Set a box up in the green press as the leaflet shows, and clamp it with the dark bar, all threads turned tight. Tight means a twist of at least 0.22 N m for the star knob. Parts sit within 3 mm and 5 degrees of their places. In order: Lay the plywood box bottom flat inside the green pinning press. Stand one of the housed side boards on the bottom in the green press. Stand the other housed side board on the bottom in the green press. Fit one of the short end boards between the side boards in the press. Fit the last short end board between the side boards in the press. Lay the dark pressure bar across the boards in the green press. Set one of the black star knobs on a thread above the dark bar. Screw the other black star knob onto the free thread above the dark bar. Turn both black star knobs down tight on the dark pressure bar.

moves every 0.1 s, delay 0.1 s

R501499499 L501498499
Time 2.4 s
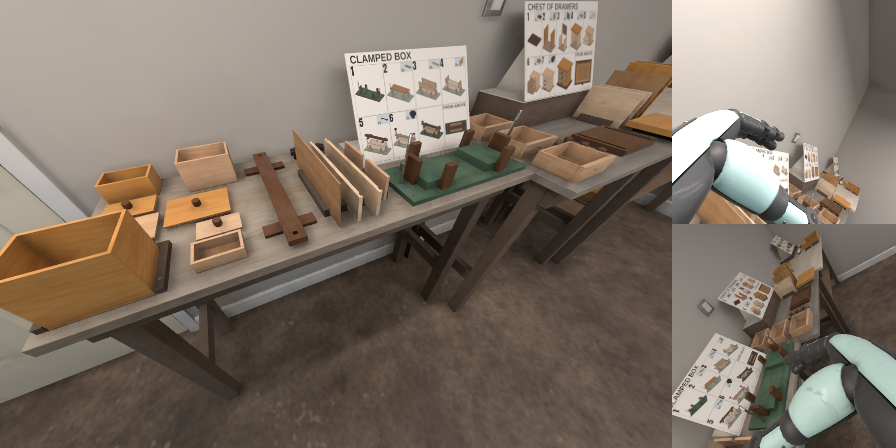C543 R548492276460522589590527534081t513490603i518589604m503590605e610497211 L435487287599509504500534406081t513510603i518411604m503411605e368557237 E502521

R501496498 L501496498
R501491496501500500500e498490489 L501491496501500500500e500492496
R501484495e497480480 L500484495e499484492
R501478494e496472478 L500478494e500477489
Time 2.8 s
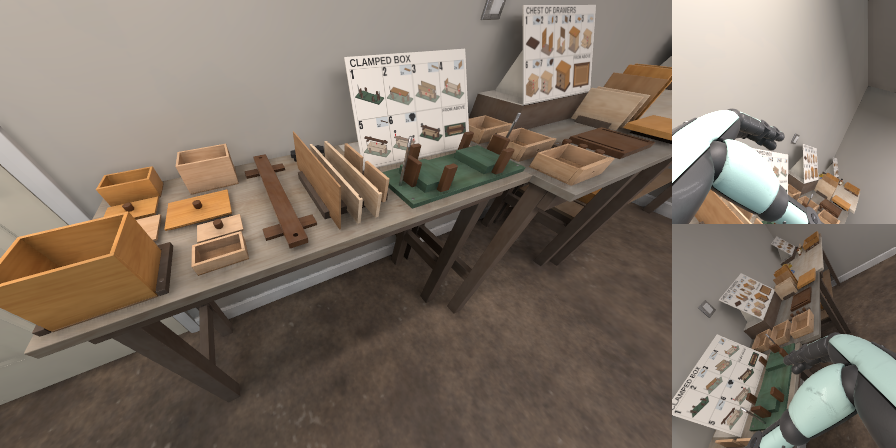C542 R548492277460522589590527534081t513490603i518589604m503590605e610496208 L435488288600509504500535406081t513510603i518411604m503411605e368557237 E502521

R501476495e495470479 L501475495e500473490
R501473497500500500500e493469480 L501472498e500469491
R501474500e494470483 L501474500e500471491
R501477500e495471485 L501477500e500474492
